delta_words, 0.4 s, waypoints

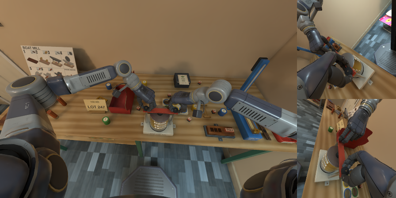R 142 505 310, 0 100 0, -83 0 55, 19, tips 13 29 123, 25 61 125, 6 65 125, -10 40 62, -21 40 55. L -13 504 325, 0 100 0, -92 0 40, 20, tips 17 -29 124, 24 -65 125, 6 -63 125, -10 -40 62, -21 -39 56. Base. Camera 712, 0 80 60, 100 0 0

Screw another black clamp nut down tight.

R right 1 away 1 cw 26 close 17t507530489i497486495m499484493r500501495l500501497 L right 1 cw 26 close 17t501470488i498517494m500514494r500499496l500500497 B500500500
